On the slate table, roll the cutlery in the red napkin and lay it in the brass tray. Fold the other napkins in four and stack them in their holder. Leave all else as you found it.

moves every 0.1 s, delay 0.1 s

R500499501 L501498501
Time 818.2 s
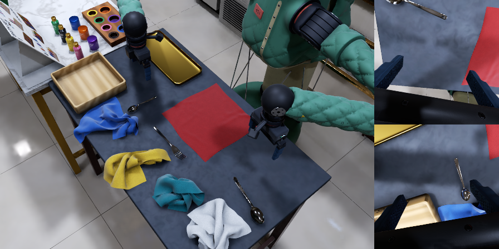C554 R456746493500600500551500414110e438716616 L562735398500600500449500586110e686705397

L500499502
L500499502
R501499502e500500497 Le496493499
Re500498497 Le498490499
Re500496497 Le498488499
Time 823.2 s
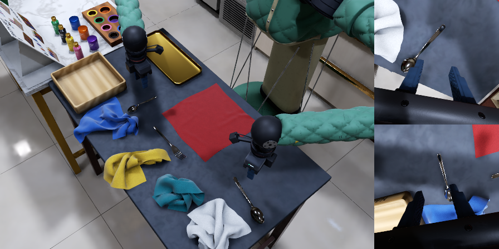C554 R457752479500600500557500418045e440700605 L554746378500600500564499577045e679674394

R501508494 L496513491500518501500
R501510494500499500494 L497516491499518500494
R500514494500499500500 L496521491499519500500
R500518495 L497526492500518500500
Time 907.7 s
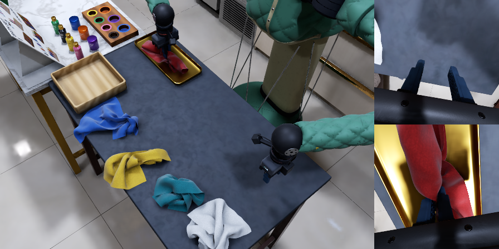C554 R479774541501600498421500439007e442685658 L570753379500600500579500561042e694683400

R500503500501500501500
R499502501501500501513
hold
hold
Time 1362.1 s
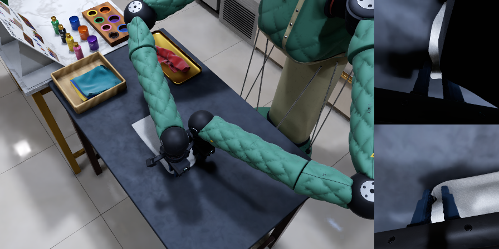C554 R490777395497600504438495578018e460696513 L511777411497600504438495579020e615698340

R498503504 L499503503
R499503503500500501497 L500503503501500501497
R498503504 L500503503
R499503504501500501500
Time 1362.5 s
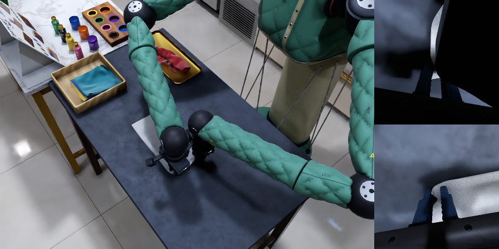C554 R490777396496600504438494578015e460696513 L510777412496600505438493579016e615699340

R499503503 L500504503
hold
hold
hold
R499503503501500501497 L500503503501500500497
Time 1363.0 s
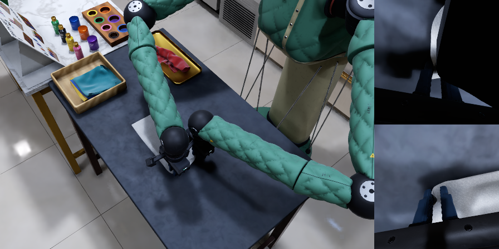C554 R490777396496600505438494578014e460696513 L510777412496600505438494579016e615699340

R498502504502500501504 L499503504501500501492
L499503504501500501495
R499502503501500501507 L500503503501500501500
R499502503 L500503503502500501500
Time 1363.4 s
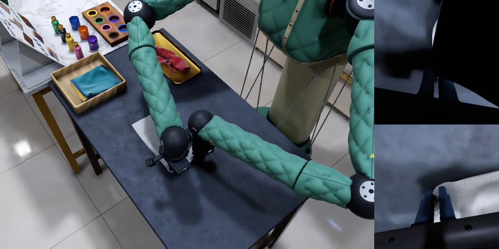C554 R489776396495600507438491578009e460695512 L510777413495600506439492579009e615699340

R499502503501500501490 L500503503502500501495
R499502504 L500503504502500501495
R498505504 L499502504501500501495
R498504504
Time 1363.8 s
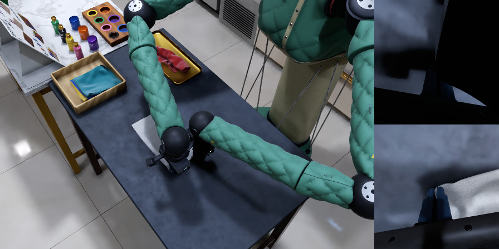C554 R489776397494600508438490578004e460694512 L510776413493599509439489578002e616699340

L499502503
R499503503 L500501503
hold
L501500502
R500502503 L501499502
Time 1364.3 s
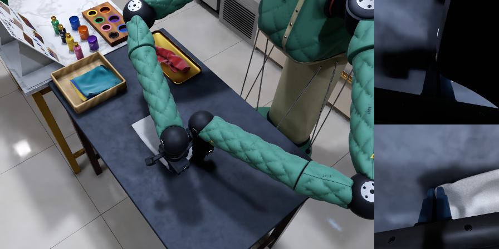C554 R488776397494600508438490578003e460694512 L509776414493599509439489578002e616699340

hold
R500502502 L501498501
hold
hold
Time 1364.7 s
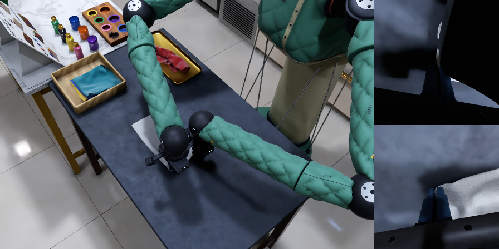C554 R488775397494600508438490578003e460694513 L509776414493599509439489578002e616699340

L500499502
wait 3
R500501502 L500498501
R500500502 L500496501
R499497503 L500493502e497497499
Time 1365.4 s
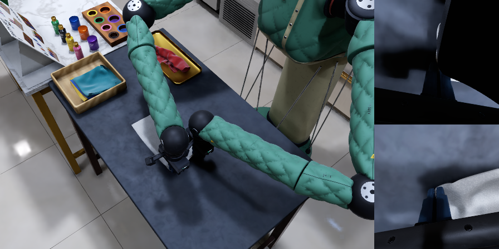C554 R488775397494599508438490578003e460694513 L509776414493599509439489578002e616699340

R499493503 L500491503e496496499
R499490503 L499488503e495497500
R499486504 L499486504e496498500
R498481505499501500500 L499482505e493495500
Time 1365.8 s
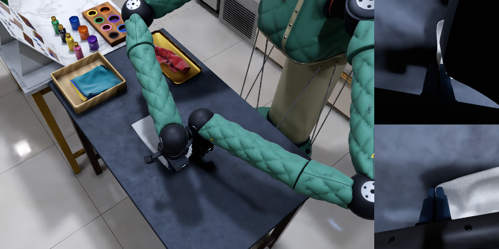C554 R488772398494600508438490578002e459692514 L509772414493599509439489578002e615697340

R497477506498501499500 L498478507498500499500
R497475507497500498500 L496476507497500497500
R497477507497500497500 L496477508496500496500
R496480507497500497500 L496479506495500496500
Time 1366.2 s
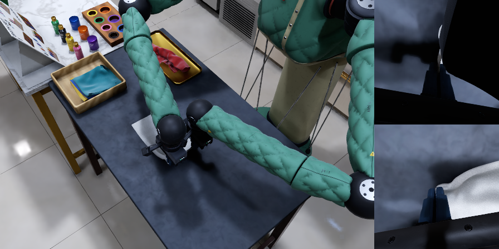C554 R487763400496600505438494578002e455688519 L508764416496600506439492579002e610694340

R497483506497500497500 L497481506495500497500
R498489505497500498500 L498487505497500498500
R500492503 L499491503498500498500
hold
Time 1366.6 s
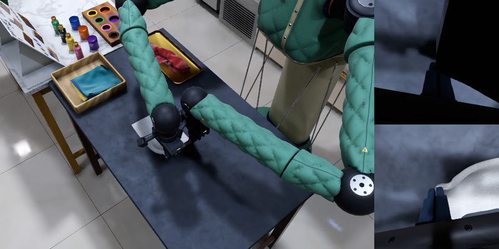C554 R485757402499600500438499579002e453687523 L506757418500600500438500579002e605691340

L501498502
R500499501
hold
hold
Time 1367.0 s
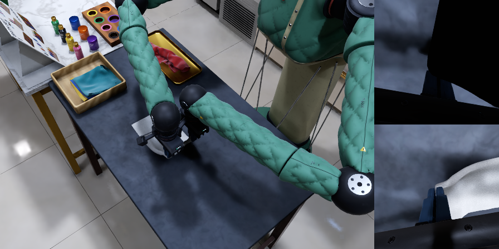C554 R485757402499600501438499579002e453687523 L506757418500600500438500579002e604691341

hold
hold
L500499502
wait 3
R499496503 L499496504
R497493505 L497493506
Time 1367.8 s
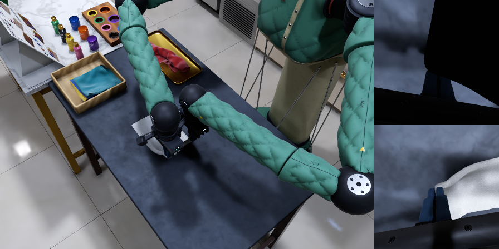C554 R485757402499600501438499579002e453687523 L506757419500600500438500579002e604691341

R493487509500500499500 L493487510
R490483513 L489483514499500501500
R487478517 L486478519e476494506
R486476519 L485476521e473492507
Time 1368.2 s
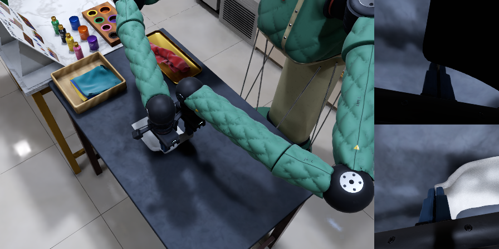C554 R480749407500600500438500579002e451684529 L501749425499600499438500579002e597690342

R485475521 L486475522
R486475521 L485475522499500501500
R486475522 L486475522
R486475523501500499500 L486475522
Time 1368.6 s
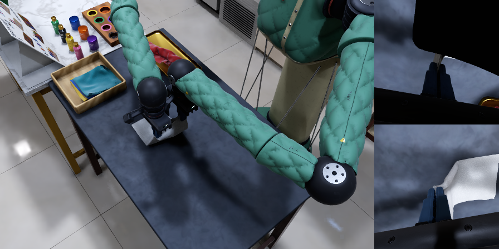C554 R475741415500600500438500579002e447678538 L495741432499600498438500579002e586686346

R485475524 L487475522500501501500
R486475523 L488476522
R487475524500501500500 L488476522
R486476525500502500500e495488521 L488475522499501501500e474489512
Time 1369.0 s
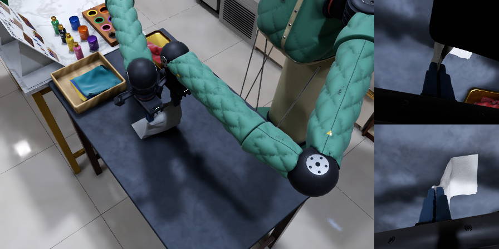C554 R469731425501600501439500579002e444673548 L490731441498600499439500579002e576683350

R487476526500503499500 L490475521499503501500
R488474526500504499500 L491474521500505500500
R489475526501506500500 L492475520500506500500
R489474526501508500500 L493475519500507500500
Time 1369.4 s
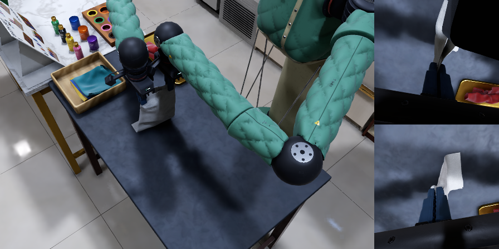C554 R463721435502600501444500583002e442667559 L485721450497600498444500583002e567677354

R489474526501510500500 L493474519500509501500
R489475528500511499500 L493475520500511501500
R490477529500511499500 L494477521500512500500
R490479529500512500500 L495479521499512500500
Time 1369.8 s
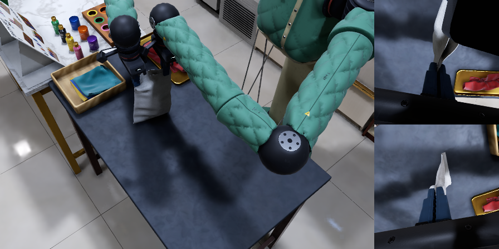C554 R458711447503600501457500590002e441663571 L482711458496600498457500590002e559673359

R490481530501513500500 L494481521499513501500
R490485529501513500500 L494486520500512501500e483493513
R494491520 L497491513500508500500
R499496507500503500500
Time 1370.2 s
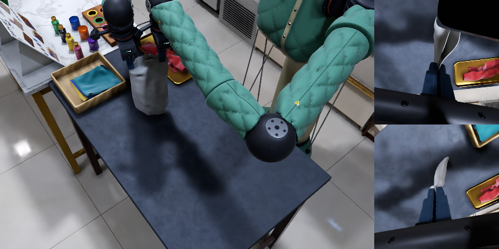C554 R454705458503600501472500596002e442661583 L479705466495600498472501596002e552668364

hold
hold
hold
L501498501
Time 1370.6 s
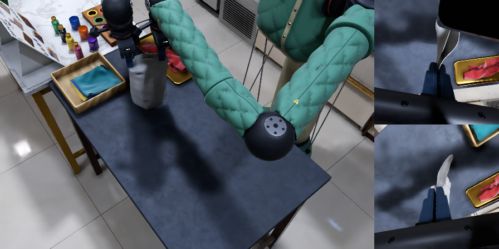C554 R454705458503600501472500596002e442661583 L480705465495600498472500596002e552668364

hold
L502498500
L502498499
hold
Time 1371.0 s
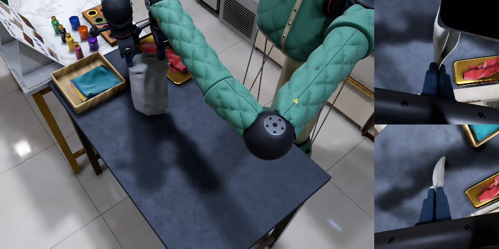C554 R454705458503600501472500596002e442661583 L479705466495600498472501596002e552668364

hold
hold
hold
hold
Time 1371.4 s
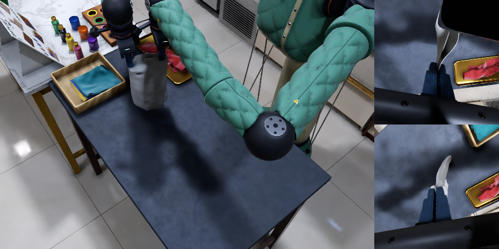C554 R454705458503600501472500596002e442661583 L479705465495600498472500596002e552668364

hold
R498497514500506500500 L499497509500506500500
R494495528500511499500 L496495519500511500500
R492494537500514499500 L494494525500514501500
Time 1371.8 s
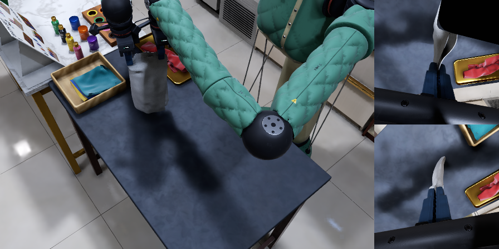C554 R452705464504600500480500598002e442661589 L478704469495600499480500598002e549668367

R494495538501515500500 L495494524500515501500
R496495537501515500500 L496495522501515501500
R497495535500515499500e507498532 L496496520501515501500
R497496534500515499500 L496497519500515501500
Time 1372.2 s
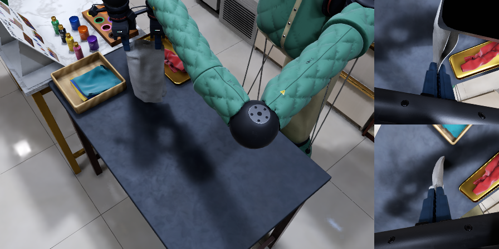C554 R450703479504600500501500600002e445660605 L476703479494600500502500600002e543667372

R495497535500516499500 L495497521500516501500
R493498535501516499500 L492497522500516501500
R490498534501516500500 L490498521500515501500e484498518
R489498533500515500500 L488499520500515500500
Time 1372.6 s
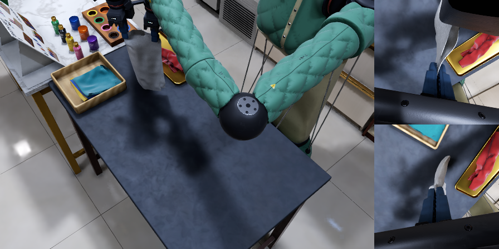C554 R446703494505600499524500597002e450660620 L472703488493600501524500597002e536667379

R489498531500514500500 L487498519500515500500
R489498530500514499500 L485499517500514500500
R489498528500514499500 L484498516501514501500
R488498528500514500500 L481499516501514501500
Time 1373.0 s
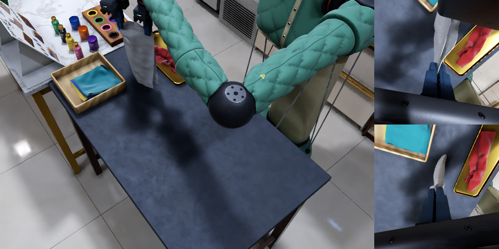C554 R441703507506600497544500590002e455660633 L465703496494600503544500590002e531666386

R487498528500514500500e512499523 L480498517500514500500
R487498529500515500500 L479498517500514500500
R487498528500514500500 L479498516500514501500
R486499525500513500500 L479500515499513501500
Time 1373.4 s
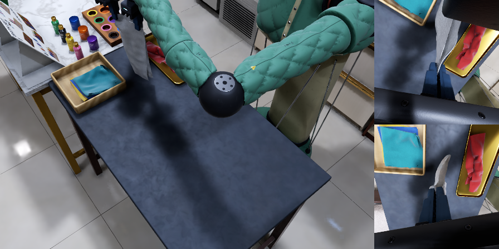C554 R435703519506600496562500579002e462659644 L456703503495600504562500579002e525665394

R486499521499512501500 L479499513499512502500
R487499519498511502500 L479499512499511503500
R487499517498511503500 L479499510498510503500
R487499515498510503500 L481499509497509503500
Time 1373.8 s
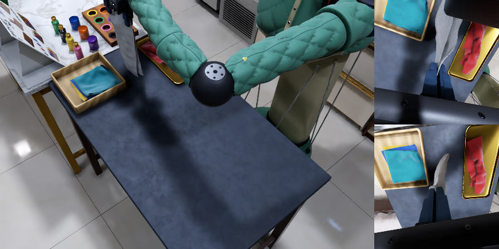C554 R428703528503600493574503567002e467660651 L446703508493600503574503568002e520664402

R489499512498508502500 L484500507498508503500
R493499508499505502500 L489499505499505502500
R496499504499503502500 L494498502499503501500
L498498501
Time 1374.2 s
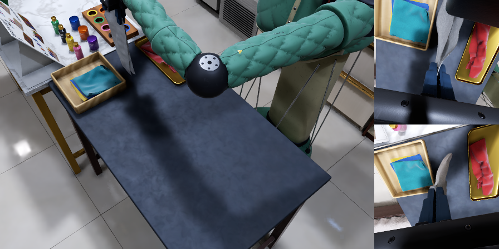C554 R424704532499600490579507561002e469660655 L440703511491600501579506561002e518663407

R501498500500501500500
L502498500500500501500
L502498500
hold
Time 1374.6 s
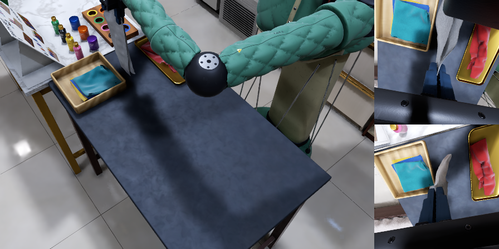C554 R424704532499600490580506560002e469660655 L440703511490600501579507561002e517663407

hold
R502498499 L502499499
hold
hold
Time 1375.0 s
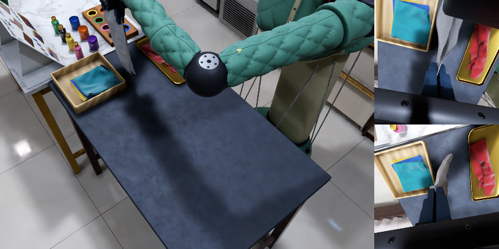C554 R424704532499600490580506560002e469660655 L440703511490600501579507561002e518663407

hold
hold
hold
hold
R499498497 L500498498
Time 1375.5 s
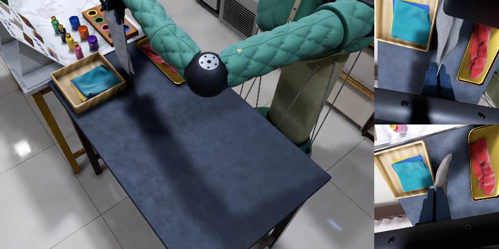C554 R424704532499600490580506560002e469660655 L440703511490600501579507561002e518663407

R496498495499500501500 L497499495
R492500492 L491500491499500501500
R488502489499500502500 L487502489499500502500
R484503485499500502500e488501484 L483503486498500502500e498498504
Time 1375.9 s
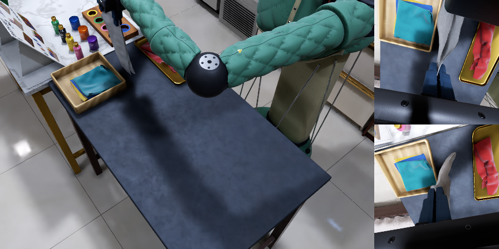C554 R420704529498599489579508560002e467661652 L436704508489599500579509561002e518663406

R481504484498500503500 L482505484498500502500
R481505483498500503500 L481505483498500503500
R481507485498501503500 L482507484499500503500
R483509485 L483509485499500503500
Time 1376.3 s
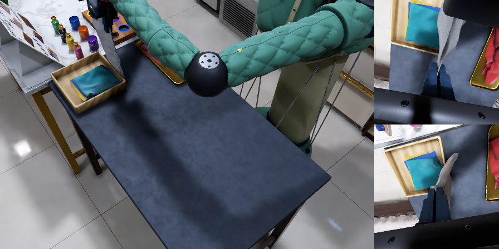C554 R412707522495599487579512560002e463661646 L428707501486599498579513560002e518662406

R483511485498500502500 L483511486498500502500
R483512485498500503500 L483512486498500502500
R483512486 L483512486499500502500
R483511486499500503500 L483511485499500503500
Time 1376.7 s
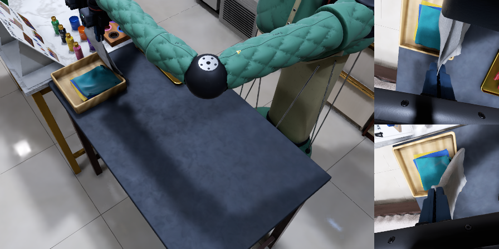C554 R404713516492599485579515559002e460664640 L420713495484599496578516560002e518665406

R484510485498500503500 L483511485498500503500e496506509
R484510486 L484510486e496503509
R484509487498500502500 L484509487499500502500
R484510486498500502500e490507480 L485510486498500503500
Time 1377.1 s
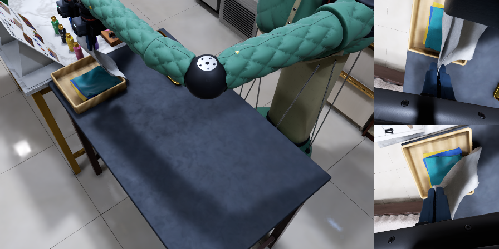C554 R396719510490598483578519559002e457666635 L412718489481598494578519560002e517665407

R483507486498501503500 L484508486498500503500
R484508485498500503500 L484508486498499503500
R484508486498500503500 L484508486
R484506487498500503500 L484507486498500503500
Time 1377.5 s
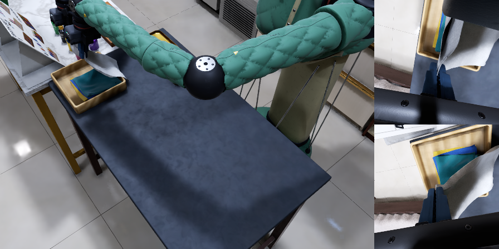C554 R388723505486597480578523558002e454667629 L404722483478597491577523560002e517667409

R486505487499500503500 L485505487498500503500
R486504488499500503500 L486503488498500503500
R486504488498500503500 L486503488498500503500
R486503488498501503500 L486503488498500503500
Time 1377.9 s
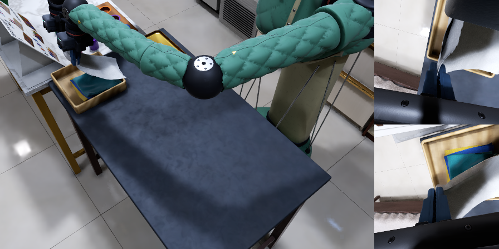C554 R382725500483596478577527558002e452669624 L398725478474596488576528559002e516668410

R486503488498501503500 L487503488498500503500e495503513
R487502488498500502500 L488503489
R490501490498500502500 L489501490499500502500
R493500493 L493501493499500502500
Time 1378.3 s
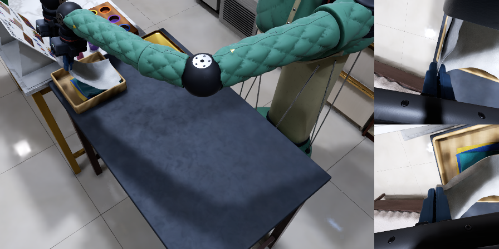C554 R376727495480595476576531557002e450670619 L392727474472595487575531558002e515668412

R496498496499500502500 L496499495
hold
R501498499
hold
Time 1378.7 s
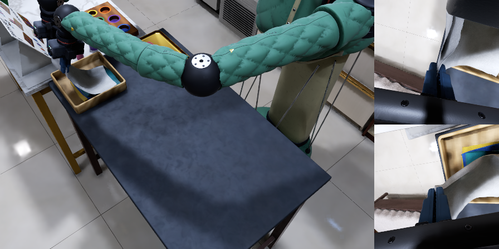C554 R374727494479594475576532557002e450670618 L390727473470594486575532558002e515668413

hold
hold
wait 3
R501500499 L501499499
R501502499 L501502498
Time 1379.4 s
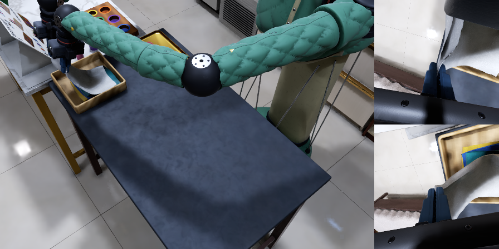C554 R374728494479594475576532557002e450671618 L390728472470594486575532558002e515668413

R500506498 L500506498
R500510497501500499500 L500510498
R500514497 L500513498500500499500
R501515499 L501515498
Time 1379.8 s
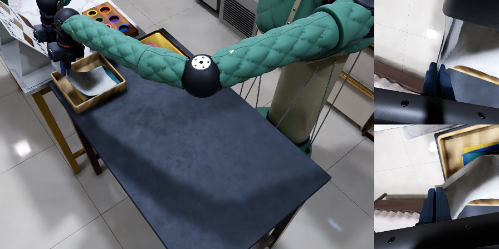C554 R373733493480595476576531557002e449673616 L389732472471595486575532558002e515671413

R505514503 L505514502501500500500
R510512507500500500500 L511512507
R515508510 L516507510e499508504
R519505511 L519505511e499505503
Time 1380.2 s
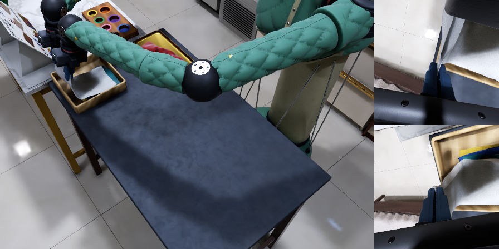C554 R377739495480595476576531557002e451675619 L393738474471595487575531558002e516674412

R519504512 L519504512
R519506513 L519506513
R519507512 L518507513
R518507512e504502509 L518507512
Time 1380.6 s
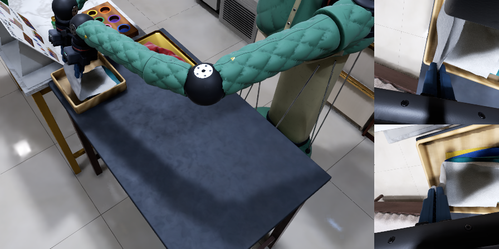C554 R385742501480595476576531557002e454675626 L401741480471595487575531558002e517676409

R518508512500500501500 L518507512499500500500
R518508512499500501500 L518507512499500501500
R517508511 L517507511
R516509511499500501500 L516509510
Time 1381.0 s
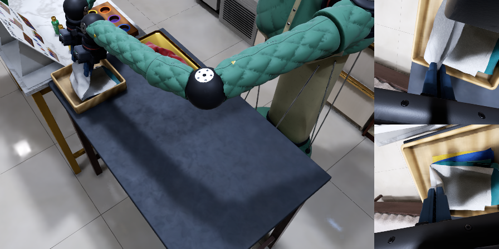C554 R391746506479594475576532557002e457676633 L407745484470594486575532558002e518678408

R515510509 L516511510499500501500e498509507
R515511509499500501500 L515512509e498506506
R513512509499500501500 L514512509499500501500e498509507
R513513508499500502500 L513512508499500501500e499513507
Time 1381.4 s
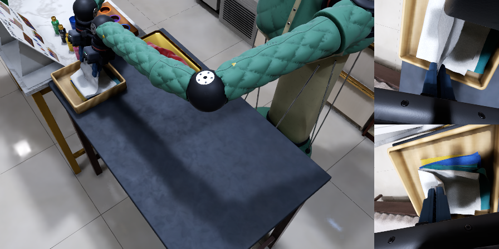C554 R397751510477594474575534556002e460677639 L413750488469594485574534558002e519680407

R511512507499500502500 L511512507499500502500e499512507
R511513507499500502500 L510513506499500502500e498512508
R509511505499500502500 L509511506498500502500e498510508
R508510504498500502500 L509511505498500502500e498509508
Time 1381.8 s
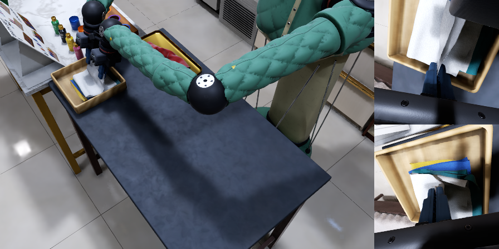C554 R400757513475593472574537556002e462678642 L417756491466593483573537557002e519683408

R507510504498500502500 L507510504499500502500
R506509503 L506509503499500502500
R504506502499501501500 L504506502
R503503501499501501500 L503503501499500501500
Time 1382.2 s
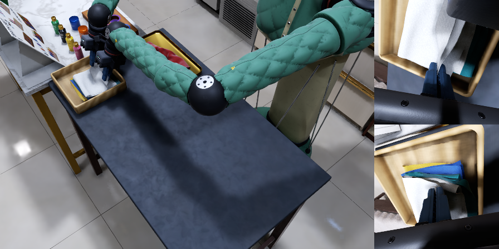C554 R402761514473592470574539555002e464680644 L418760493464591481572540556002e519685408

L502500500
hold
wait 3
R502499501 L502499500
R503499501500500501500 L503500501
